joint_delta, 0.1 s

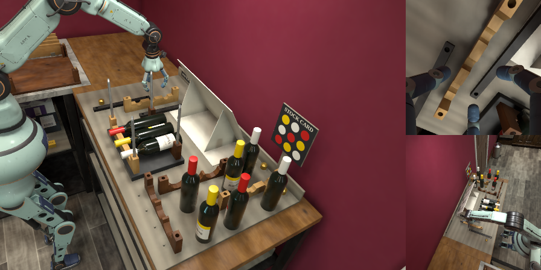R joints -1 37 81 3 53 88, 590 19 140, 5 5 -100, 2 -100 -4, 70, tips 0 -43 146, 37 22 146, -37 21 146. Torso joints 311. Base. Camera 112 -1079 868, 45 61 -65, 85 -51 11

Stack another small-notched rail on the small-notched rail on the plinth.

R488542483466504549501t500501500i500500500m500500500 B500500500
